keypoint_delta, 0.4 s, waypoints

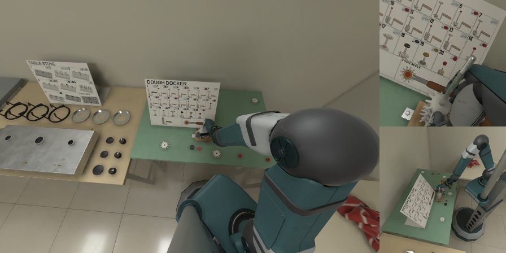R 75 674 330, -32 95 6, 19 0 98, 25, tips 16 19 107, 16 74 107, 6 43 74. Base. Head 50 62. Camera 763, 0 88 47, 100 0 0

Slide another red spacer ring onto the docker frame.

R542466486499500511504500501t500502500i500498500m500500500 B500500499
